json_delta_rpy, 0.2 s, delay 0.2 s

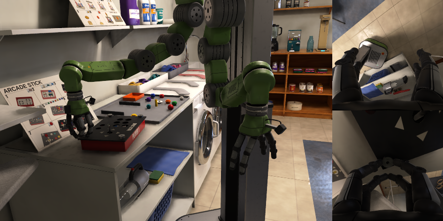R 618 27 73, 0 0 -100, -69 73 0, 19, tips 19 -17 146, 18 18 146, -18 7 142, -18 -6 143. L 86 440 75, 0 0 -100, 92 39 0, 126, tips 18 74 147, 18 -74 147, -18 -74 147, -18 74 147. Base. Camera 498 1122 477, -20 -93 -29, -97 23 -5

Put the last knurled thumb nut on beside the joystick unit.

{"right": {"position": {"x": 0.6, "y": -8.0, "z": -0.1}, "rotation": {"roll": 0.3, "pitch": 0.0, "yaw": -23.8}, "grip": 0.03}}
